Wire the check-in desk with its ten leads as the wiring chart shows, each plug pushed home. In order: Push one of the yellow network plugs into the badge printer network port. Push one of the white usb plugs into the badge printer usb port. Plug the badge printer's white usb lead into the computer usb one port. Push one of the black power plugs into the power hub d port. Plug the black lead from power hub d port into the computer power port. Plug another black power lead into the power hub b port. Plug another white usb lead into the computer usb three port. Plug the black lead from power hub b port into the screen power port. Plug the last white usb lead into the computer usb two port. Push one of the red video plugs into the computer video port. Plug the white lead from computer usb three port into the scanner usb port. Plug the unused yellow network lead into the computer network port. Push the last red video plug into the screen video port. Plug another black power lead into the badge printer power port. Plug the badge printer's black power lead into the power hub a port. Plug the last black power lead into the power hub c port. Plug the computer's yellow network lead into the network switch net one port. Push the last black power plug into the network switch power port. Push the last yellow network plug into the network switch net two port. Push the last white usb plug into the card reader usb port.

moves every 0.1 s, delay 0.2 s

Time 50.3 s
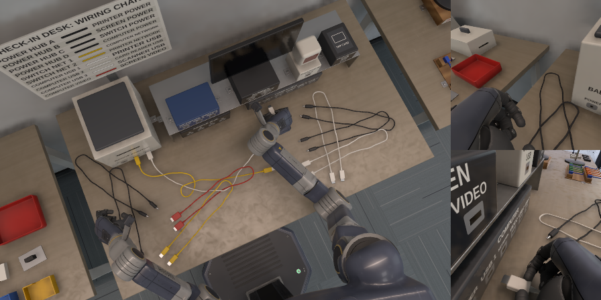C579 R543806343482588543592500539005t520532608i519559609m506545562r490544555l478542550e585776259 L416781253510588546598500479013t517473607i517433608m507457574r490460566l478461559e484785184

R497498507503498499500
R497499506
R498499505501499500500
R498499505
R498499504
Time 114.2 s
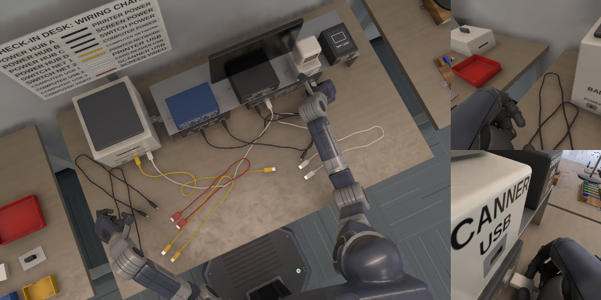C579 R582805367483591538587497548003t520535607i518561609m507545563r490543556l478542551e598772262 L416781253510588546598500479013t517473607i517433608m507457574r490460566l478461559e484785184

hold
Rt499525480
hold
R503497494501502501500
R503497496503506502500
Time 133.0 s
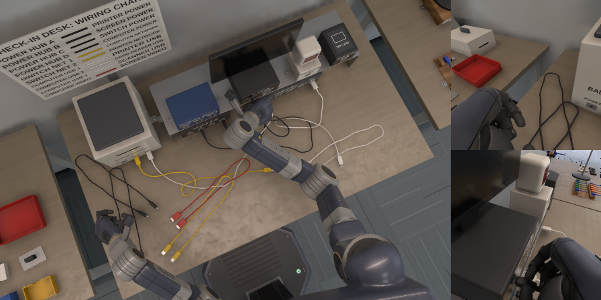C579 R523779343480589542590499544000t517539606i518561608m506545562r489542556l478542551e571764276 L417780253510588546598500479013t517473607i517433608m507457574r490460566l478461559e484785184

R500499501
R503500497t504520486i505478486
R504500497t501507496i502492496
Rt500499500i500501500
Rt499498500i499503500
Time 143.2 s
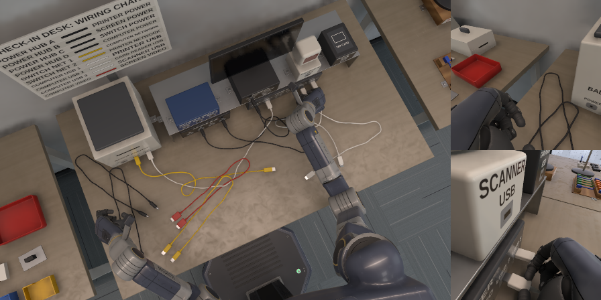C579 R573805362482588543590497543004t517534607i518561609m506545562r490543556l478542551e595774259 L417781253510588546598500479013t517473607i517433608m507457574r490460566l478461559e484784184

R499499502
hold
hold
R498498503
R497498504
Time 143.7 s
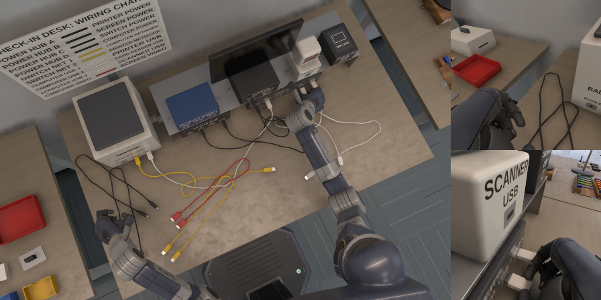C579 R573805362482588543590497543004t517534607i518561609m506545562r490543556l478542551e595774260 L417781253510588546598500479013t517473607i517433608m507457574r490460566l478461559e484784184

R497498505
R496498506
hold
hold
Rt506526482i507471477
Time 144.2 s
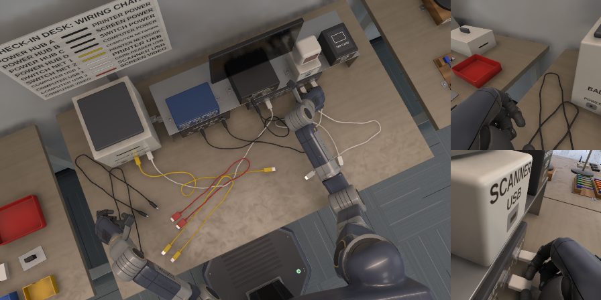C579 R573805363482588543590497543004t515534606i518561609m506545562r490543556l478542551e595773261 L417780253510588546598500479013t517473607i517433608m507457574r490460566l478461559e484784184

hold
hold
R496498501
R495498500
R494499502
R493498505
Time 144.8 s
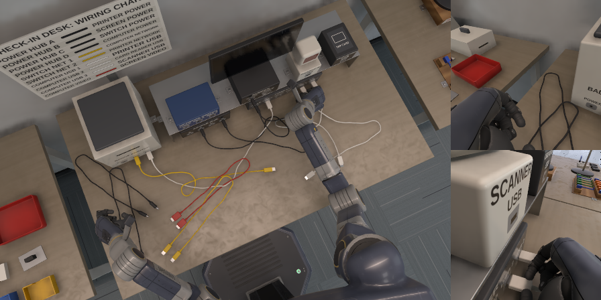C579 R572805363482588543590497543004t515534606i518562609m506545562r490543556l478542551e595773261 L417780253510588546598500479013t517473607i517433608m507457574r490460566l478461559e484784184

hold
R495498504
hold
hold
R495499503
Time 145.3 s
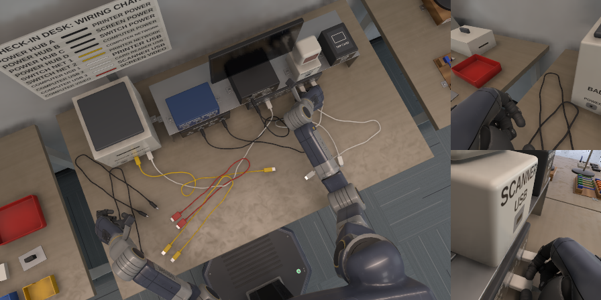C579 R572805364482588543590497543004t515534606i518562609m506545562r490543556l478542551e594773262 L417780253510588546598500479013t517473607i517433608m507457574r490460566l478461559e484784184

R495499504
R495498505
R495498504
R498498500501499500500
R501499497t505520488i505476484
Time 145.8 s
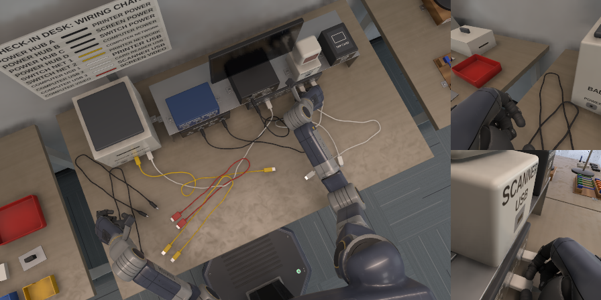C579 R572805364482588543591497542004t515534606i518562609m506545562r490543556l478542551e594773262 L417780253510588546598500479013t517473607i517433608m507457574r490460566l478461559e484784184

R502499497t502507497i502491496
R501499497t499499500i499501500
Rt499498500i499503500
Rt499497500i499504500
Rt499496500i499504500
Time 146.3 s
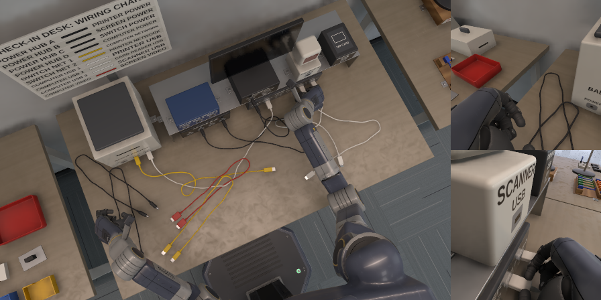C579 R572805363482588544590497543005t516533607i518562610m506545562r490543556l478542551e595774261 L416781253510588546598500479013t517473607i517433608m507457574r490460566l478461559e484784184

Rt500498500m500500501r500500501
Rt501499500i500501499m500499505r500497503l500499501
R501498499m500499505
R502494497i500500499m500499504r500499502l500499501
R504488491t500496500i500503499m500500503r500500502l500500501
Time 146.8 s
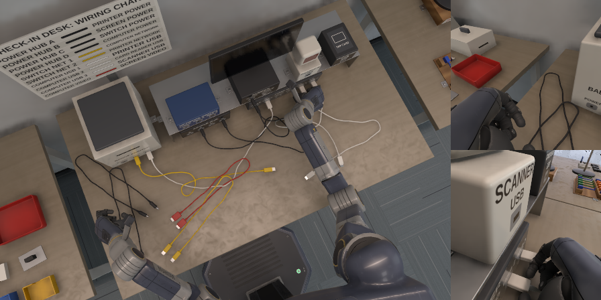C579 R572805363482588544590497543010t516530607i517566609m506544566r490541558l478541551e595774261 L416781253510588546598500479013t517473607i517433608m507457574r490460566l478461559e484784184

R510482473t500494500i499504499m500500504r500501504l501499505e507509480
R514479455m500500505r500500504l501499504e505515464
R501483447i500502500r500500504
R483489446l500500502
R469494448m500500501r500500502
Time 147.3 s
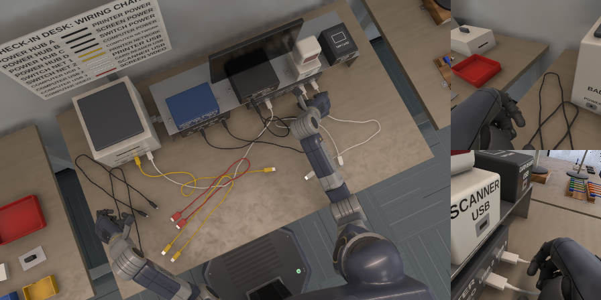C579 R576797349482588544590497543017t516524607i517570608m506543572r490540563l478540556e595780246 L417780253510588546598500479013t517473607i517433608m507457574r490460566l478461559e484785184

R462497451m500500501r500500502l500500502
R460498452
R460498452l500500501
R460498453l501500501
R460498454500498500500e498501496
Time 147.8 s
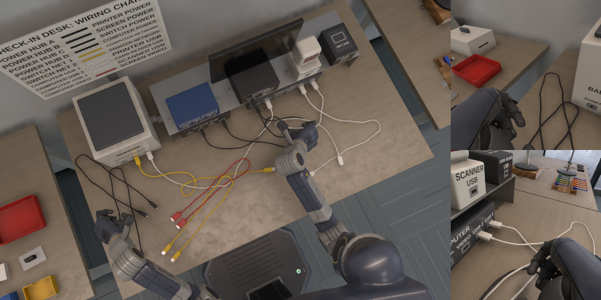C579 R558794321482588544590497543018t516524607i517570608m506543574r490540566l478539558e586784230 L416781253510588546598500479013t517473607i517433608m507457574r490460566l478461559e484785184

R459499456500490500500e496501486
R458501460499482500500e491500467
R457501466499475500500e487497453
R458501470500470501500e490494451
R460501473500469501500e497493459
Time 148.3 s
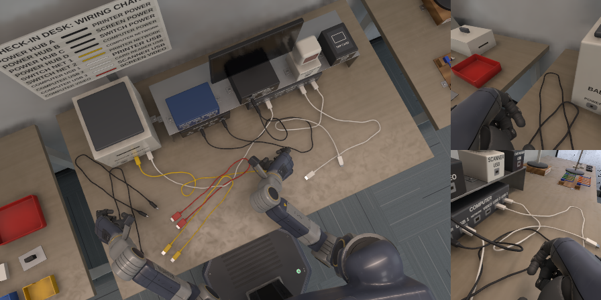C579 R535793298474588539580497560018t516524607i517570608m506543574r490540566l479539559e581784216 L416781253510588546598500479013t517473607i517433608m507457574r490460566l478461559e484784184

R462501475500468501500
R463501477500467501500
R464501477500467501500
R464501477499467500500
R463501478499467500500
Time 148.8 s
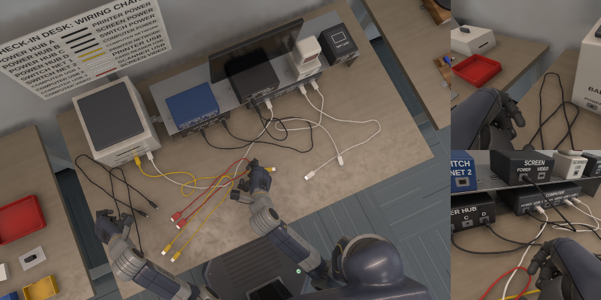C579 R512794283456588516531498595018t516524607i517570608m506543574r490540566l479539559e582781202 L416781253510588546598500479013t517473607i517433608m507457574r490460566l478461559e484785184

R463501478500467501500
R462501476500467501500
R461502475499468500500
R459503474499469500500
R458506472499470500500
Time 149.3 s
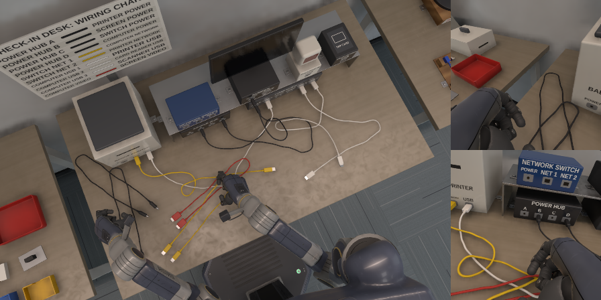C579 R491795269455588487470499595018t516524607i517570608m506543574r490540566l479539559e584784217 L416781253510588546598500479013t517473607i517433608m507457574r490460566l478461559e484785184

R459509471499474500500
R468510475499483500500
R480508482499491500500
R491505491
hold
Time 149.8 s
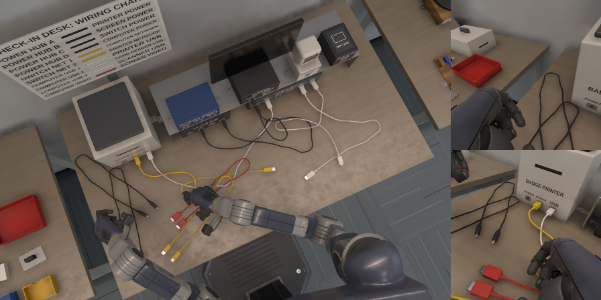C579 R471799254467589468431500572018t516524607i517570608m506543574r490540566l479539559e579783242 L416781253510588546598500479013t517473607i517433608m507457574r490460566l478461559e484785184

R501500500500500501500
hold
hold
R499502496
R498505492
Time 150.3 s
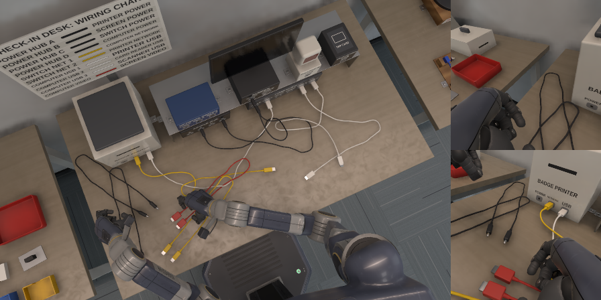C579 R469800253466588467430500571018t516524607i517570608m506543574r490540566l479539559e579783242 L416781253510588546598500479013t517473607i517433608m507457574r490460566l478461559e484785184

R499508490
R499510491
R499512494
R499512496500501500500
R499511496
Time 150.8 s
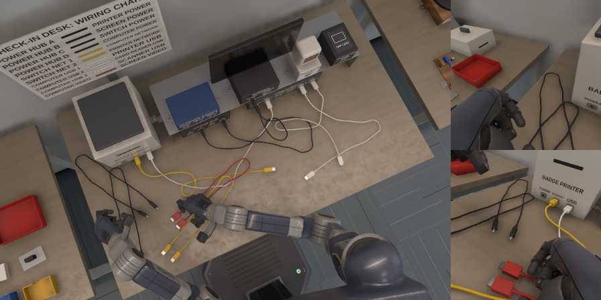C579 R468804249466588467430500571018t516524607i517570608m506543574r490540566l479539559e579783239 L416781253510588546598500479013t517473607i517433608m507457574r490460566l478461559e484785184

R497509495e499499505
R494506493e496498510
R492502493
R493502492
R496502494
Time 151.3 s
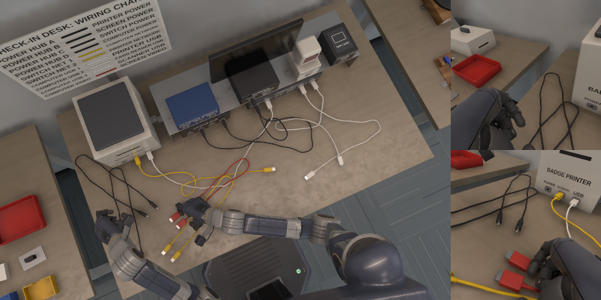C579 R466809247466588468431500572018t516524607i517570607m506543574r490540566l479539559e578783241 L416781253510588546598500479013t517473607i517433608m507457574r490460566l478461559e484785184

hold
hold
hold
Rt501505500i500496501
hold
Ri501496501
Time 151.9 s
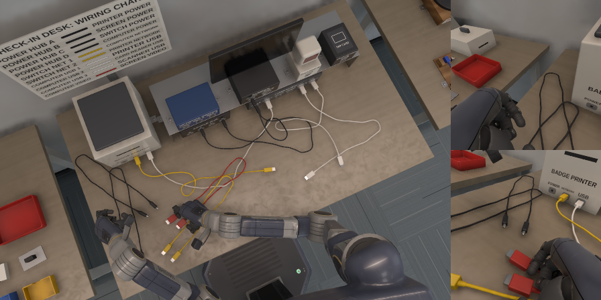C579 R464809245466588468431499572018t516524607i517570607m506543574r490540566l479539559e577783242 L416781253510588546598500479013t517473607i517433608m507457574r490460566l478461559e484785184

Ri500495500
Rt500501500i500495500
Rt500502500i500495500
Rt500503500i500500499
Rt500501500i500499500
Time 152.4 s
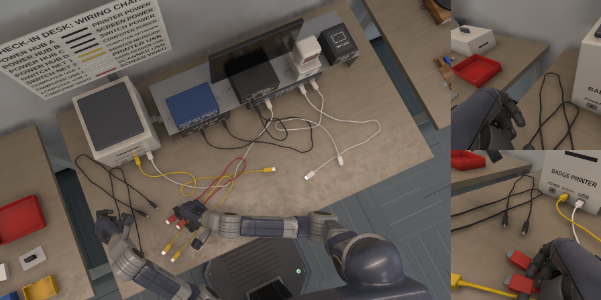C579 R464809245466588468431499572010t517529607i518563608m506543574r490540566l479539559e577783242 L416781253510588546598500479013t517473607i517433608m507457574r490460566l478461559e484785184

Rt501510495i502489495m500500499r500500499l500500499
Rt502520489i504479488m500500497r500500497l500500497
Rt504527483i506474481
Rm500500497r500500497l500500498
Rm500500497r500500497l501500498
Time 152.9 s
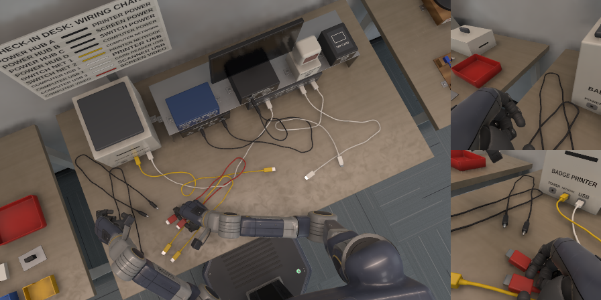C579 R464809245466588468431500572007t518531606i519562608m506543572r490540564l479540557e577783242 L416781253510588546598500479013t517473607i517433608m507457574r490460566l478461559e484785184

Rt503527483m500500497l501501498
Rt503527482i506473481m500500497r500500497l500501498
hold
Rm500500497r499500497l500500498
hold
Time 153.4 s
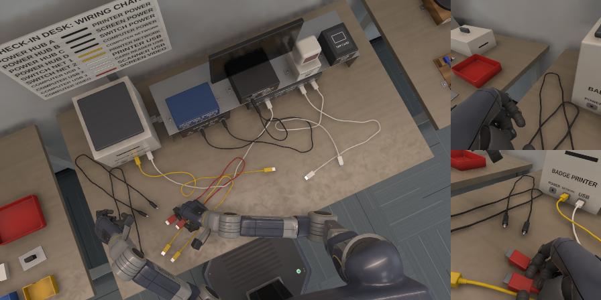C579 R464809245466588467431500572007t519532607i518563608m506544567r491540560l479540554e577783242 L416781253510588546598500479013t517473607i517433608m507457574r490460566l478461559e484785184

Rm500500497r500501498l500501498
R501497499500500499500
R501488499
R507480503500503500500t502527481m500501499r499501499
R518476511500508500500
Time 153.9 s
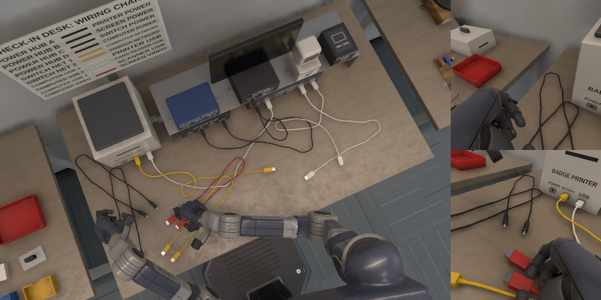C579 R464808245467588468431500572006t519532607i518563608m506544564r490541557l478541552e576782243 L416781253510588546598500479013t517473607i517433608m507457574r490460566l478461559e484785184

R528480517500512500500
R534489521500515500500r500502499
R536495523500517500500
R537497522500518500500
R537497522501519499500
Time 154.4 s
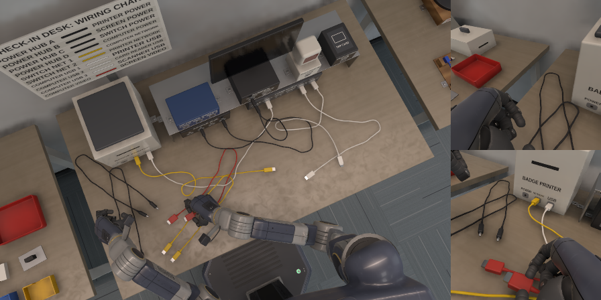C579 R477799253460588475447500585007t520532607i518563608m506545563r490542556l478542551e583785225 L416781253510588546598500479013t517473607i517433608m507457574r490460566l478461559e484785184

R536497523501520499500
R536498523500521500500
R536498522500522500500e499490465
R536497522501522499500
R535497521501523499500
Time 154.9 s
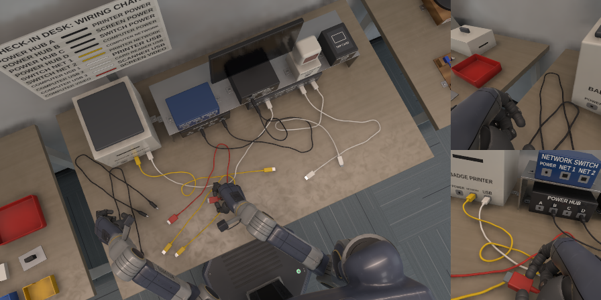C579 R496797267454588491482500598007t520532607i518563608m506545563r490543556l478542551e585781201 L416781253510588546598500479013t517473607i517433608m507457574r490460566l478461559e484785184

R535497521500523500500
R535498521500523500500
R535497521500523500500
R535497521500523500500
R535497521500523499500
